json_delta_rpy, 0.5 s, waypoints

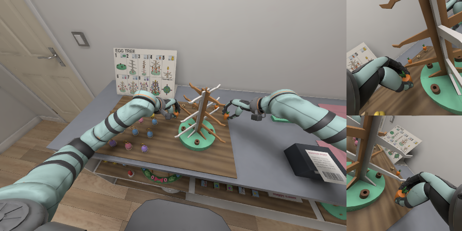R 537 -166 117, 0 29 -96, 83 53 16, 17, tips 13 24 105, 21 54 105, 6 54 105. L 508 70 120, 10 -32 -94, -95 24 -19, 17, tips 13 -25 105, 20 -54 106, 5 -55 105. Base. Head 10 41. Camera 141 13 517, 66 13 -74, 16 -99 -2

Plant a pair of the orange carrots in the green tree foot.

{"right": {"position": {"x": -56.6, "y": 59.5, "z": -20.0}, "rotation": {"roll": 0.6, "pitch": -0.1, "yaw": -15.0}, "grip": 0.03, "thumb": {"thumb_x": -0.3, "thumb_y": 6.4, "thumb_z": -1.9}, "index": {"index_x": -0.6, "index_y": -3.3, "index_z": -0.8}, "middle": {"middle_x": -0.1, "middle_y": -3.0, "middle_z": -1.0}}, "left": {"position": {"x": -33.5, "y": -42.1, "z": -24.0}, "rotation": {"roll": 0.8, "pitch": -1.0, "yaw": 1.4}, "grip": 0.03, "thumb": {"thumb_x": 0.9, "thumb_y": -7.4, "thumb_z": -1.7}, "index": {"index_x": -0.7, "index_y": 4.3, "index_z": -1.0}, "middle": {"middle_x": 0.0, "middle_y": 2.7, "middle_z": -0.5}}, "base": {"forward": 0.1, "left": -0.1, "turn_left": 0.0}}
